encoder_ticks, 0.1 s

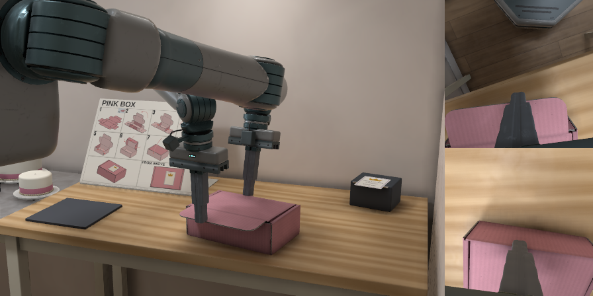R joints 77 5 -91 47 88 -90 -149, 701 -51 89, -21 -4 -98, 19 -98 0, 0. L joints 86 1 -110 101 79 -72 115, 478 -95 90, 5 1 -100, -20 98 0, 0. Torso joints 767. Base. Camera -368 -933 529, 72 66 -23, 67 -74 0
2925,2103,1018,2586,3049,1021,358,0,3030,2062,794,3202,2946,1225,3352,0,767,0,0,2048

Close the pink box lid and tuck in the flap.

2916,2101,1014,2579,3045,1031,355,0,3004,2061,779,3173,2926,1240,3334,0,766,0,0,2048
